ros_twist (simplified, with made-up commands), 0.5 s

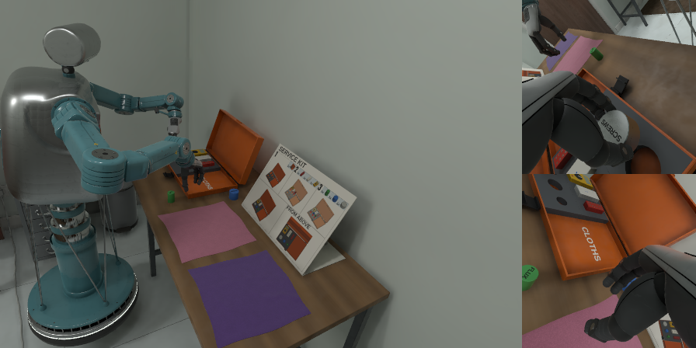R 419 -307 117, 0 0 -100, 82 58 0, 50, tips 15 14 124, 21 80 125, 4 79 125. L 466 93 95, 0 0 -100, 25 97 0, 46, tips 15 -15 125, 22 -75 125, 4 -76 125. Base. Camera 68 -1273 730, 50 73 -47, 85 -51 12

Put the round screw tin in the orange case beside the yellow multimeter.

right_twist: {linear: {x: 0.000, y: 0.000, z: 0.000}, angular: {x: 0.00, y: 0.00, z: 0.00}}
right_gripper: {position: 0.050}
right_thumb: {thumb_x: 0.000, thumb_y: 0.000, thumb_z: 0.000}
right_index: {index_x: 0.000, index_y: 0.000, index_z: 0.000}
right_middle: {middle_x: 0.000, middle_y: 0.000, middle_z: 0.000}
left_twist: {linear: {x: 0.035, y: 0.052, z: -0.060}, angular: {x: 0.00, y: 0.00, z: 0.00}}
left_gripper: {position: 0.031}
left_thumb: {thumb_x: 0.000, thumb_y: 0.000, thumb_z: 0.000}
left_index: {index_x: 0.000, index_y: 0.000, index_z: 0.000}
left_middle: {middle_x: 0.000, middle_y: 0.000, middle_z: 0.000}
cmd_vel: {linear: {x: 0.000, y: 0.000}, angular: {z: 0.000}}
